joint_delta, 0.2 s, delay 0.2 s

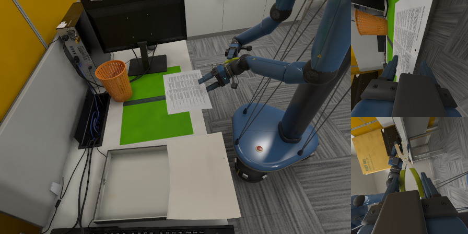R joints 39 -5 54 73 -108 -40, 305 -137 735, 25 97 0, -6 1 -100, 60. L joints -47 -14 88 -68 -58 2, 441 85 757, 86 23 -45, -43 -11 -89, 60. Torso joints 673. Base. Camera 402 849 1436, 18 -62 -76, -98 -14 -11

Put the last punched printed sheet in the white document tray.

R500500500500500500499 L506502496495506501460 B500500500
